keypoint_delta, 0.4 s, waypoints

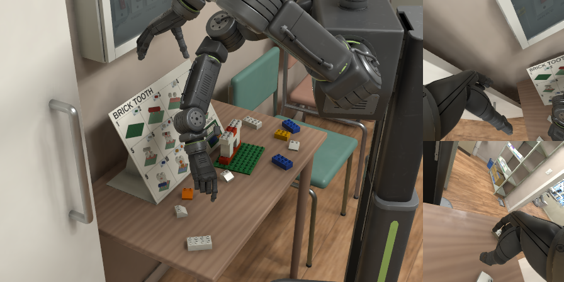R -6 962 1210, 1 100 2, 38 1 -92, 33, tips 13 8 104, 13 70 105, 6 37 62, -8 34 55, -18 32 50. L -106 539 1186, 0 100 0, 100 0 -9, 81, tips 13 10 103, 18 -89 104, 3 -90 105, -11 -90 102, -24 -88 86. Base. Camera 1058, 0 55 84, 100 0 0

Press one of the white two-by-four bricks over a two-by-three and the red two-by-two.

R477544395509500500483500493t500500500i500501500m500500500r500500500l501500499 L500500499 B500500500
